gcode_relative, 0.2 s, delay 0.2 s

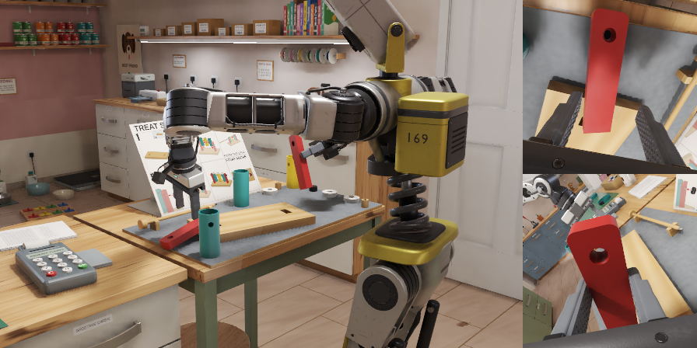R 366 -160 1045, 37 88 -28, 80 -46 -38, 39. L 487 199 956, 14 -25 -96, 95 -23 20, 60. Base. Camera -492 1272 1390, 56 -80 -23, -82 -57 -1

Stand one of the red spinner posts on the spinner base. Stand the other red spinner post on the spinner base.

T1 G91 G1 X-4.7 Y13.6 Z-11.3 A1.2 B-9.1 C-0.2 S29.2
T2 G91 G1 X1.8 Y9.5 Z-4.8 A-7.6 B4.1 C-0.2 S59.9
